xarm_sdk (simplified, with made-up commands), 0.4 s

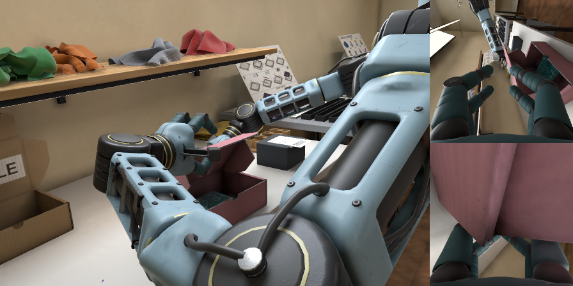R 626 -34 48, 23 77 -59, -17 63 76, 0, tips 19 -7 129, 19 8 128, -19 8 128, -19 -8 128. L 434 162 232, 21 -97 -15, -6 15 -99, 23, tips 19 20 131, 19 -20 131, -19 -21 131, -19 20 131. Base. Camera 7 653 428, 60 -74 -30, -78 -62 -5
right.set_servo_cartesian([626.2, -34.4, 48.1, 128.2, 16.0, 175.8])
right.set_gripper_position(0)
right.move_thumb(18.6, -7.5, 129.2)
right.move_index(18.6, 8.2, 127.9)
right.move_middle(-18.6, 7.7, 128.2)
right.move_ring(-18.6, -7.6, 128.2)
left.set_servo_cartesian([434.0, 162.2, 231.9, -98.9, -1.3, -167.7])
left.set_gripper_position(177)
left.move_thumb(19.0, 19.7, 130.6)
left.move_index(18.6, -19.8, 130.7)
left.move_middle(-18.6, -20.6, 130.8)
left.move_ring(-18.6, 20.1, 131.2)
base.move(0.0, 0.0, 0.0)

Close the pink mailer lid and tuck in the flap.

right.set_servo_cartesian([627.2, -34.1, 47.1, 128.1, 16.0, 175.8])
right.set_gripper_position(2)
right.move_thumb(18.6, 14.2, 115.4)
right.move_index(18.6, -21.8, 106.2)
right.move_middle(-18.6, -22.7, 105.3)
right.move_ring(-18.6, 22.7, 105.3)
left.set_servo_cartesian([470.9, 164.7, 257.3, -126.4, 17.7, -206.9])
left.set_gripper_position(174)
left.move_thumb(19.0, 19.8, 130.6)
left.move_index(18.6, -19.5, 130.8)
left.move_middle(-18.6, -20.5, 130.8)
left.move_ring(-18.6, 20.4, 131.1)
base.move(0.0, -0.1, 0.0)
